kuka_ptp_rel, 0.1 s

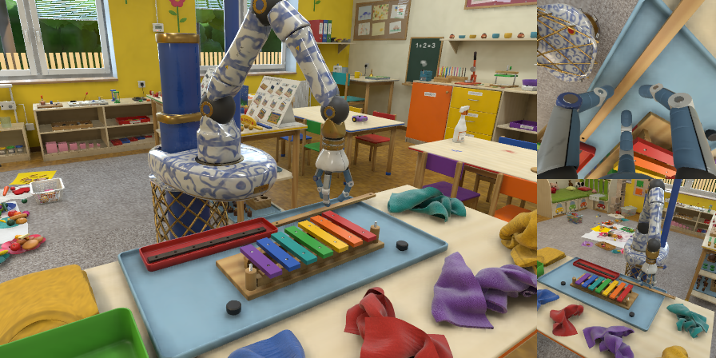R joints -15 27 2 121 2 32 21, 430 124 55, -1 4 -100, 100 -10 -1, 42, tips 0 -29 147, 25 14 147, -25 14 147. Torso joints 464. Base. Camera 1041 -669 466, -70 63 -34, 67 74 1

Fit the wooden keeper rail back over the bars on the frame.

PTP_REL {A1 -0.21, A2 0.07, A3 -0.26, A4 0.30, A5 0.16, A6 -0.72, A7 0.80}
GRIP(42.0)
